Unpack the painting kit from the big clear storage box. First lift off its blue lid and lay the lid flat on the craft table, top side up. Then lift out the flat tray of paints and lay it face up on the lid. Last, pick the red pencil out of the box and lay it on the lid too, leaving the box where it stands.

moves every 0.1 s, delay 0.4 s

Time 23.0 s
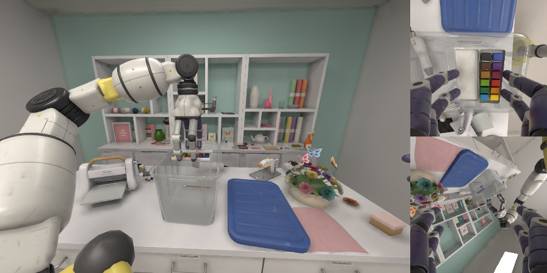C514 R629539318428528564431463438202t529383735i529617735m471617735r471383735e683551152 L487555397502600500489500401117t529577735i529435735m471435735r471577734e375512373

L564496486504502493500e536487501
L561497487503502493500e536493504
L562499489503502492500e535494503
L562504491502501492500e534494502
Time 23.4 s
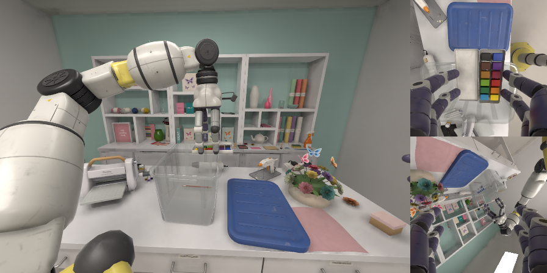C514 R629540318428529563431463438202t529383735i529617735m471617735r471383735e682551152 L507547393506600503487504401117t529577735i529435735m471435735r471577734e391498370

L557518496502501494500e535499505
L548535506501501497500
L533553516499501500500
L519559521498501502500
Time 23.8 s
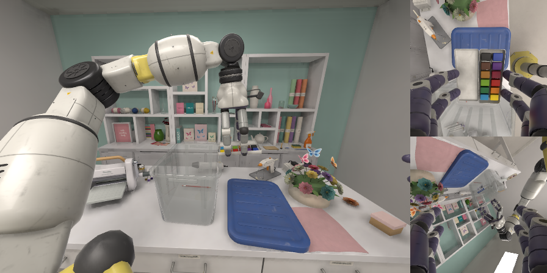C515 R629540318428529563431463438202t529383735i529617735m471617735r471383735e682551152 L536546388514599508486510402117t529577735i529435735m471435735r471577734e408493370

L510562522498500503500e515523519
L508561523498500503500
L508564524498500503500
L508563524498500504500
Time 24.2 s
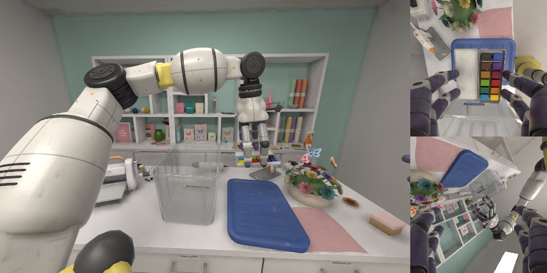C514 R629540318428529564431463438202t529383735i529617735m471617735r471383735e682551152 L553562390513599507485509402117t529577735i529435735m471435735r471577734e424493372

L507560522498500504500e520527517
L507556520499500504500e518533520
L505547517500500503500e514532518
L504536512500500502500e509526514
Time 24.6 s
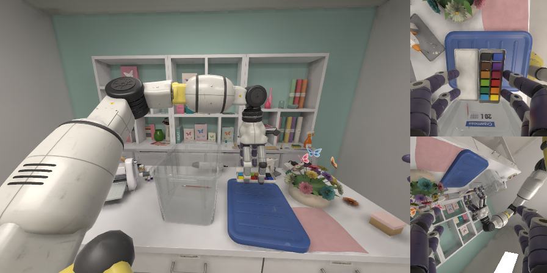C514 R629540317428529564430463438202t529383735i529617735m471617735r471383735e682551152 L556583398508600504484505401117t529577735i529435735m471435735r471577734e433502379

L502524506e504517509
L501517502
L500514500
L500511500
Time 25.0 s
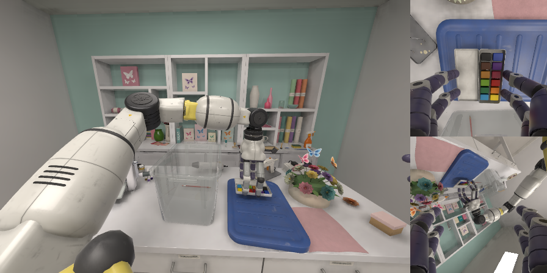C515 R629539317428529564430463438202t529383735i529617735m471617735r471383735e682551151 L559608407500600501484501401117t529577735i529435735m471435735r471577734e442514386

L500507500m500530495
hold
L500500500
hold
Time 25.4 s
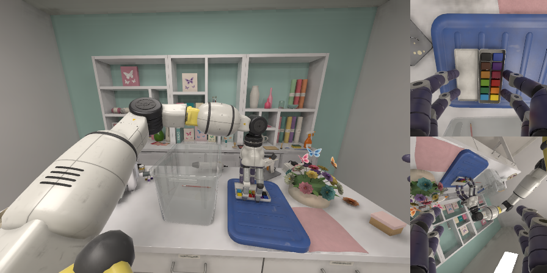C514 R629539318428528564431463438202t529383735i529617735m471617735r471383735e682551152 L559615408500600501484501401117t529577735i529435735m471435735r471577734e443519389

L500501500t500488500i500523497m500524497r500474499
L500502500t500495500i500509499m500509499r500490500
L500503500t500501500i500499500m500499500r500501500
Lt500503500i500497500m500497500r500503500
Lt500505500i500495500m500495500r500505500
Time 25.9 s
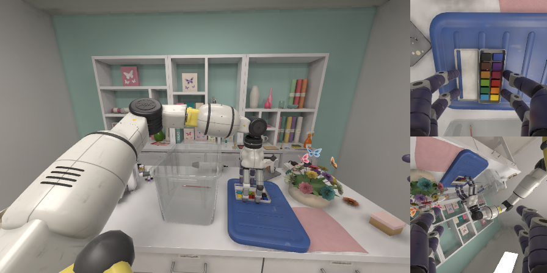C514 R629539318428528564431463438202t529383735i529617735m471617735r471383735e682551152 L559616408500600501484501401117t529577735i529435735m471435735r471577734e443519389

L499499501t500511500i500480500m500480500r500511500
L498494501t500506500i500477499m500477499r500507500
L496485501t500501500i500484499m500483499r500501500
L494476500t500496500i500497500m500497500
L495480500t500497500i500503500m500503500
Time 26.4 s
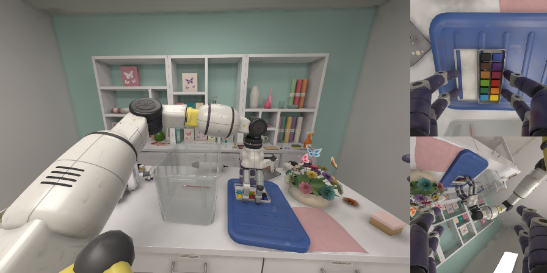C514 R629539318428528564431463438202t529383735i529617735m471617735r471383735e683551152 L559616408500600502484502401122t529581735i529433734m471433735r471580734e443519389

hold
Li500502500
hold
L500498499t500497500i500506500m500506500r500495500
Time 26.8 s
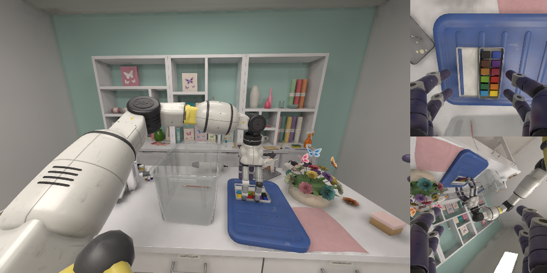C515 R629539318428528564431463438202t529383735i529617735m471617735r471383735e682551152 L558613408500600501484501401148t529586735i529412734m471412734r471586734e441517388

L499491496500500499500t500489500i500513500m500513500r500487500
L498481493501500498500i500513500m500513500r500487500e491494498
L496465487502500497500t500492500i500513500m500513500r500487500e485488495
L495452481502500496500t500496500i500513500m500513500r500488500e482482491
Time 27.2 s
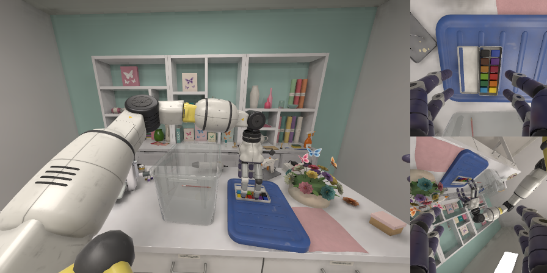C515 R629540318428528564431463438202t529383735i529617735m471617735r471383735e682551152 L557609408500600501484501401143t529584735i529415734m471415734r471585734e441517388

L494443477502500495500t500496500i500512500m500512500r500488500e480477488
L494440475501500495500t500494500i500512500m500512500r500488500e479477486
L493438475501500495500t500489500i500512500m500512500r500488500e481477485
L493439475501501495500t500488500i500512498m500512498r500488499e482479485
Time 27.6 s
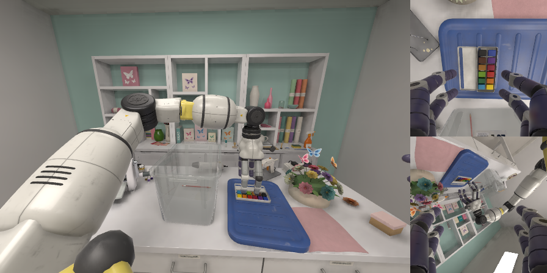C515 R629540318428528564431463438202t529383735i529617735m471617735r471383735e682551152 L557604406502600502484502401120t529574735i529428734m471428734r471572734e437514387

L490438477502501495500t500488500i500512491m500512491r500488492e480480485
L483439480502500495500t500488500i500512483m500512483r500489485e476483486
L469449491t500488493i500512480m500512480r500488479
L454464506500499501500t500488485i500510486m500510486r500490484
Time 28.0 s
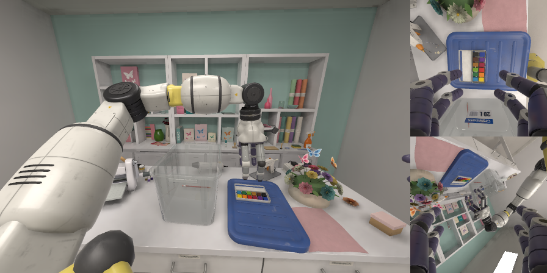C514 R629540317428528564431463438202t529383735i529617735m471617735r471383735e683551152 L554578396511599506485508402095t529565735i529445734m471445734r471556734e428505381

L445483520500499504500t500489480i500502493m500503493r500492492
L441496527499498506500t500488484i500502498m500502498r500498498e465511502
L440503530499498507500t500491491i500503500m500503500r500497500e466516505
L440505531500498507500t500495500i500502499m500502499r500498499e467516504
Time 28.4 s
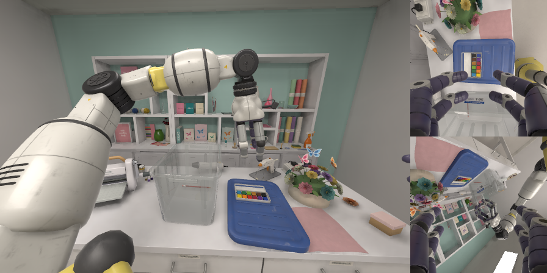C514 R629540318428528564431463438202t529383735i529617735m471617735r471383735e682552152 L547554389518598510485513402061t529549733i529462717m471462717r471539719e417498376

L439505531500498507500t500503506i500507497m500507497r500491497e468515501
L439505531501498507500t500503501i500501500m500501500r500499500e469515500
L440510532501498508500t500498496e471517501
L444516530501498508500
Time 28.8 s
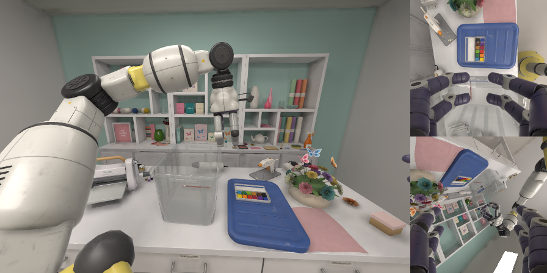C514 R629540317428528564430463438202t529383735i529617735m471617735r471383735e682551152 L524549398514598511486513402040t529533712i529467711m471467711r471533711e400502376

L454533526500498507500e474513497
L469549520500498505500r500501500
L484562514
L494566510
